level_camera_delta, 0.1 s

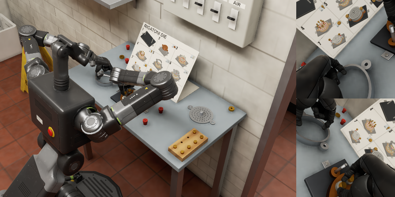R -127 1191 1379, 1 100 3, 30 -3 95, 6, tips 15 30 124, 16 58 125, 7 45 63, -10 43 56, -22 42 51. L -246 1199 1530, 3 100 1, -88 3 -47, 40, tips 15 -9 125, 16 -84 126, 7 -44 74, -10 -40 66, -21 -39 59. Base. Camera 1245, 0 67 74, 100 0 0

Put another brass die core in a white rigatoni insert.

R500499500500500500502t500498500i500502500m500500500r500500501l500500500 L500500500500500500501t500501500i500500500m500500500r500500500l500499499 B500500500
